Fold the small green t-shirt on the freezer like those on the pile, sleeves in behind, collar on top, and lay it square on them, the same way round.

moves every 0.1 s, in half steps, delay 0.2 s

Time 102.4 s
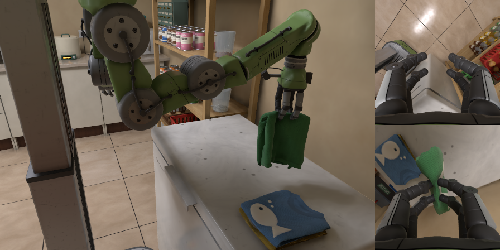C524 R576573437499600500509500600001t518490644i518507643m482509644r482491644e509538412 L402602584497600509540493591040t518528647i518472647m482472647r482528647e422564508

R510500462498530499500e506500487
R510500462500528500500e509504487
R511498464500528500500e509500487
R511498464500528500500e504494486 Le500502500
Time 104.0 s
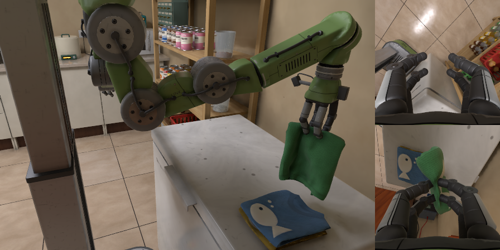C524 R587574409500600500577500564001t518490644i518507643m482509644r482491644e514536401 L402602584497600509540493591040t518528647i518472647m482472647r482528647e422564508

R506498480500518500500e509496494
R505500482500516500500e508502495
R504500483500516500500e506504494
R504498483500516500500e504502493 Le500494500
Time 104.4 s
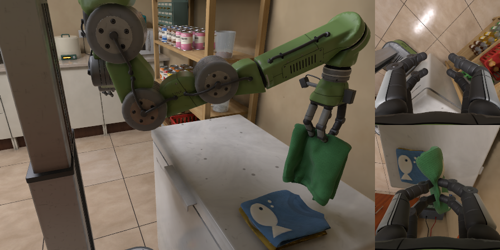C524 R588574405500600501585500552001t518490644i518507643m482509644r482491644e516536399 L402602584497600509540493591040t518528647i518472647m482472647r482528647e422565508

R503498485500516500500e505502496
R501498487499512497500e505502496
R501500491498508499500
R499498497500504500500
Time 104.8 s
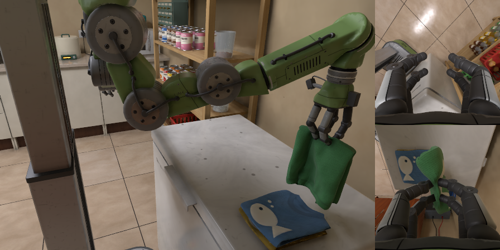C524 R590574402500600501591500541001t518490644i518507643m482509644r482491644e517536398 L402602584497600509540493591040t518528647i518472647m482472647r482528647e422564508

hold
hold
R497500498
hold
